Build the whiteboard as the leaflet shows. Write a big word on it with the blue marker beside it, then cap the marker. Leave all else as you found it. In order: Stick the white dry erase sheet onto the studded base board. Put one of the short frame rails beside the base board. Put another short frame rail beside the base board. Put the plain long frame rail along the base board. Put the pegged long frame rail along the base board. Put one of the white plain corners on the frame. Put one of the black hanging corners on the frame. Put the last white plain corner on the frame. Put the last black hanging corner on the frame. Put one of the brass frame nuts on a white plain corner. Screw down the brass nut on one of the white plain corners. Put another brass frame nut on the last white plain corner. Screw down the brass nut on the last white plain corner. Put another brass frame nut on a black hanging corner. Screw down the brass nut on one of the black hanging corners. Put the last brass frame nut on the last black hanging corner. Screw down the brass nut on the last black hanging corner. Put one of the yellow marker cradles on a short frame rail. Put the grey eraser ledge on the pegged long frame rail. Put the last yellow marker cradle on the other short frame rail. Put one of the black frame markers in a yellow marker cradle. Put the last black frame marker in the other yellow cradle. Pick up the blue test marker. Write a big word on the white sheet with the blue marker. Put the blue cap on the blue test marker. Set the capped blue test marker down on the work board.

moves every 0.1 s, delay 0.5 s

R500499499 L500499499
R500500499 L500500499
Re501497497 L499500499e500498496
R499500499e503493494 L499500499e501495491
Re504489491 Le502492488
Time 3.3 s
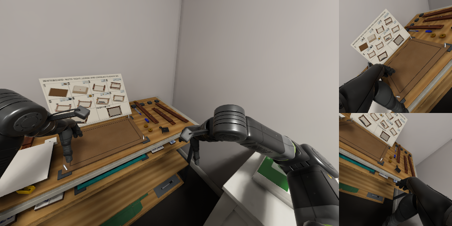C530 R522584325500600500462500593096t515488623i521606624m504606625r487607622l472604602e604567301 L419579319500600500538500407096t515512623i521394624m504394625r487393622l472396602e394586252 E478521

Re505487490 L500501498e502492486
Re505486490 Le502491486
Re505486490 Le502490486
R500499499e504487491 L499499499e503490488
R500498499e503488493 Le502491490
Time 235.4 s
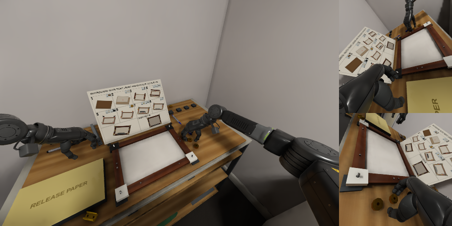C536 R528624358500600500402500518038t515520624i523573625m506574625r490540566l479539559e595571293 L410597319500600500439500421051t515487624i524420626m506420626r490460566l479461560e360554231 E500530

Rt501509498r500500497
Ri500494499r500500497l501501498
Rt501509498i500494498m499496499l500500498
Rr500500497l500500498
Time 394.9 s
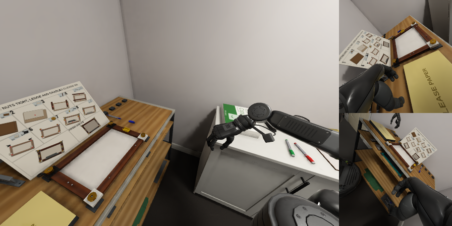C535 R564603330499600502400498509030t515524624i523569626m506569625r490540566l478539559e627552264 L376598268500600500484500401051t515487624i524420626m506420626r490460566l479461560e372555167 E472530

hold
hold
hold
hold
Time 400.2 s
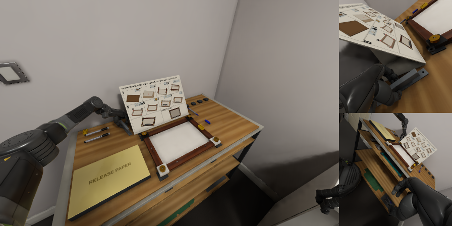C536 R613602270500600502425499566030t515524624i523569626m506569625r490540566l478539559e626551180 L418622389500600500427500432017t515470624i524438626m506437625r490460566l479461560e395566298 E508530

Lt500496500i500501500m500505500
Lt500501500i499499500m500505500
Lt500492497i498505498m500503498l500500499
Lt502476490i496514495m499509494r500500497l500500498
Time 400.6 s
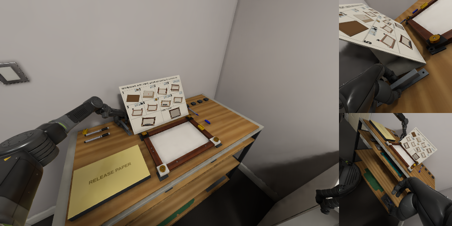C536 R613602270500600502425499566030t515524624i523569626m506569625r490540566l478539559e626551180 L418622389500600500427500432008t515466624i524444626m506441625r490460566l479461560e395566298 E508530

Lt505462481i495520491m499515490l501500497
Lt506461478i495521489m498517489r500500497
Lt506461478i495521489m499518489r500500497l501499497
Lr500500497
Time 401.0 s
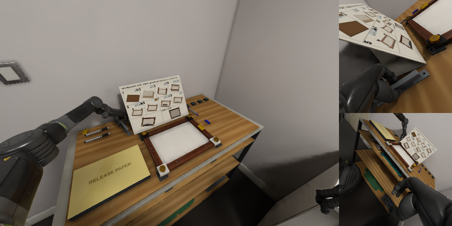C536 R613602270500600502425498566030t515524624i523569626m506569625r490540566l478539559e626551180 L418622389500600500427500432004t515465625i524446626m506447626r490460566l479461560e395566298 E508530

Li494522489l500500498
Lr500499497l500500498
hold
L499498499r500499497l500499498
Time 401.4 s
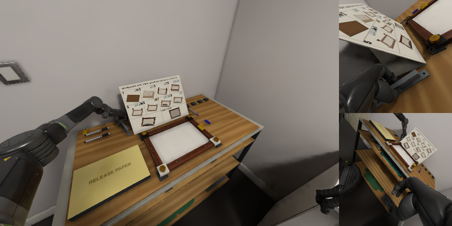C536 R613602270500600502425499566030t515524624i523569626m506569625r490540566l478539559e626551180 L418622389500600500427500432000t515463624i524448626m505448624r490460563l479461557e395566298 E508530

L499496499
L497491498
L495485495r500499499l500499498
L493479490
